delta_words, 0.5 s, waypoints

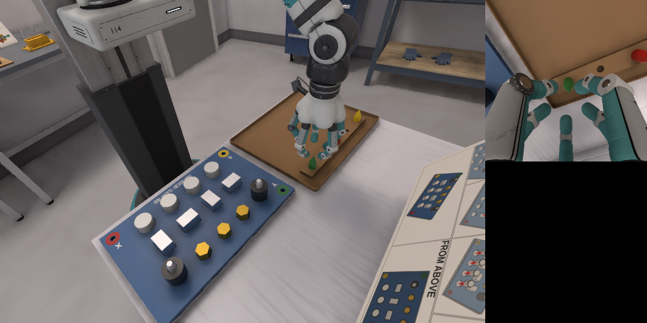R 141 422 454, -1 100 0, 86 1 -51, 44, tips 0 -30 147, 29 -9 146, 18 24 147, -18 24 146, -29 -9 146. Camera 513, -6 71 70, 100 8 0

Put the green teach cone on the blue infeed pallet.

R right 5 down 12 away 1 tipaway 0 open 1t500501500i500500500m500500500r500500500l500500500
